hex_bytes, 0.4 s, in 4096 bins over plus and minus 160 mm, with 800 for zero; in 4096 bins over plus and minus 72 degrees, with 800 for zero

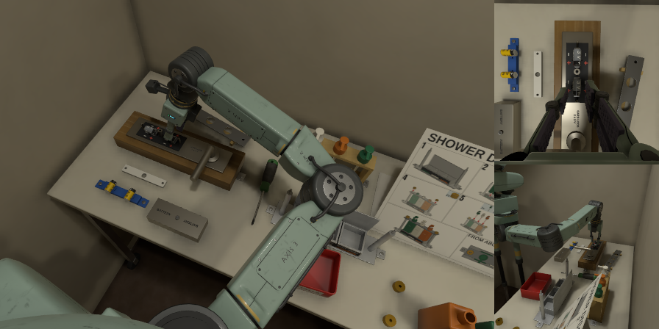R -149 685 518, -28 95 11, 37 0 93, 30. Base. Camera 797, 6 85 52, 100 -7 0

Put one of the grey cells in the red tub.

7E87FE875800800800C0C800800800
